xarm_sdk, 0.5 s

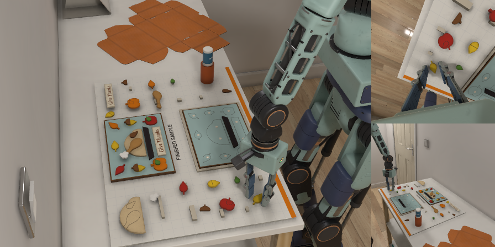R 370 261 30, -1 0 -100, 66 -75 0, 34. Base. Camera 711 1060 1018, -14 -74 -66, -98 20 -1
arm.set_servo_cartesian([370.3, 261.3, 29.6, -179.8, 0.2, 41.5])
arm.set_gripper_position(211)
base.move(0.0, 0.0, 0.0)

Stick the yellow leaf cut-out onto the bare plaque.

arm.set_servo_cartesian([370.4, 261.6, 26.8, -179.4, 0.2, 41.4])
arm.set_gripper_position(88)
base.move(-0.1, -0.1, 0.0)
